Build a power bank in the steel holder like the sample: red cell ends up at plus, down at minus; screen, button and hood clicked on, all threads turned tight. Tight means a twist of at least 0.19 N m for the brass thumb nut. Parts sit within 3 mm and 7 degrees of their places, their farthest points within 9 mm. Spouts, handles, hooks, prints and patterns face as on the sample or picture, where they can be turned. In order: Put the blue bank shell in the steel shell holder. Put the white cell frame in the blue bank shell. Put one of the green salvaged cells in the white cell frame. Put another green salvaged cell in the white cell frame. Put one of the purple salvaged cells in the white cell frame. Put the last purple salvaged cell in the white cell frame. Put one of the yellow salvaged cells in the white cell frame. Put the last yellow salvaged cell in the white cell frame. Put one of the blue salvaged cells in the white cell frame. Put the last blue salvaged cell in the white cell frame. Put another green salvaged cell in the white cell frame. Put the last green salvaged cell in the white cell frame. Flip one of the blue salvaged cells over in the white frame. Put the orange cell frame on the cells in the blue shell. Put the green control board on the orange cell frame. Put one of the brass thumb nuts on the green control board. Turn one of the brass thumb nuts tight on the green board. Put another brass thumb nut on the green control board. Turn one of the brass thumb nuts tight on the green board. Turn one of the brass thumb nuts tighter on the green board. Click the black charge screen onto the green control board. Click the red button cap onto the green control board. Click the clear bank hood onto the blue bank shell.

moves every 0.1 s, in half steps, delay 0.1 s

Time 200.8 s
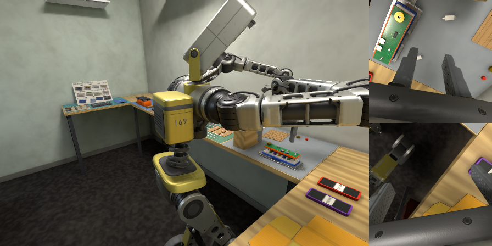C519 R589578414500600500599500487110e602524344 L623575479500600500557500582036e557504503

B519500474
L504502499 B532499457
B542498445
L503502497 B546497438
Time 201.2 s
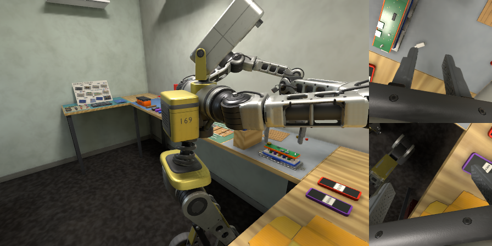C519 R597578410500600500598499478110e603524340 L637575471500600500565500576036e570504502

B546497438
R499500499 B542498443
B534499454
B522499470
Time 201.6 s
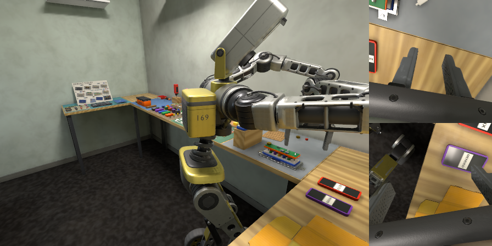C519 R611578400500600500592500461110e604524329 L662575452500600500578500563036e602504494

L497498503 B509499488
hold
R499498501 L497498503
R501500501
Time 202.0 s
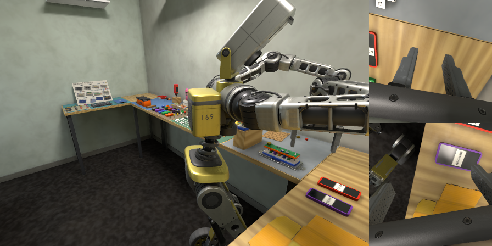C519 R614578397500600500591500458110e604524326 L666575448500600500580500560036e611504491

hold
hold
hold
L503508517
L505520537
